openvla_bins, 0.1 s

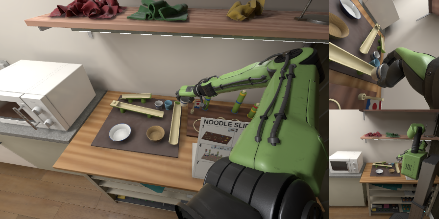R 118 -56 803, 8 34 94, -91 -36 21, 45, tips 15 17 124, 24 76 125, 6 77 125, -10 43 55. Base. Head -40 45. Camera 693, 0 -71 -70

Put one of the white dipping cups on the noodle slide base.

134 133 128 121 122 117 80 128 128 128 128 128 128 128 128 128 128 128 128 128 128 128 128 128
